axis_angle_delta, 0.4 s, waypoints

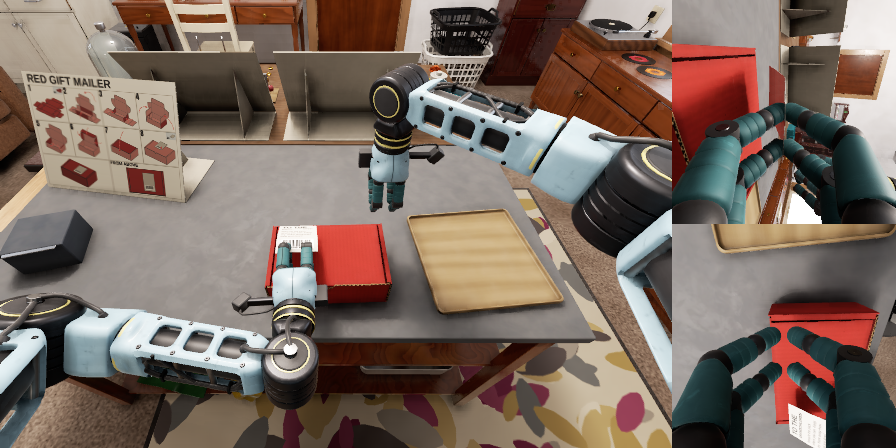R 566 -92 945, 0 0 -100, -100 -2 0, 4, tips 19 -10 131, 19 11 131, -19 10 131, -19 -10 131. L 457 69 931, 97 6 -22, 22 1 97, 0, tips 19 5 129, 19 -4 131, -19 -5 130, -19 4 130. Base. Head 0 49. Camera 132 0 1374, 66 0 -75, 0 -100 0

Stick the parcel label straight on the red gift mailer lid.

right position: 0.0 -0.1 0.0; gripper: 0.4; thumb: 0.0 0.1 0.0; index: 0.0 0.0 0.0; middle: 0.0 0.0 0.0; ring: 0.0 0.0 0.0
left position: -0.1 -7.5 -0.1; rotation: -0.17 0.74 -0.65 2.6; thumb: 0.0 -2.8 -2.0; index: 0.0 4.1 -3.9; middle: 0.0 4.0 -3.7; ring: 0.0 -4.1 -3.9
base: 0.0 0.0 0.0
